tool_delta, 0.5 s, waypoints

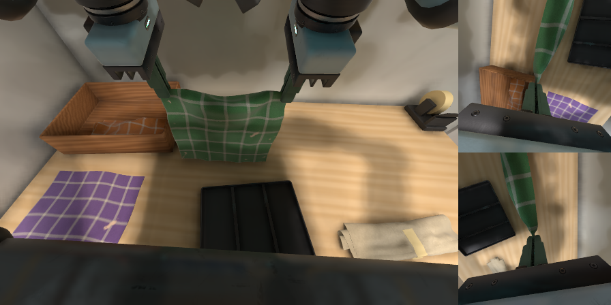R 104 176 251, 2 97 24, 2 -24 97, 2. L -120 174 262, 1 97 23, -2 23 -97, 2. Base. Head 3 55. Camera 430, 0 82 57, 100 0 0

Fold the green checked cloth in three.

R499494503500500500498 L499506502500500500498 B500500500 E500500
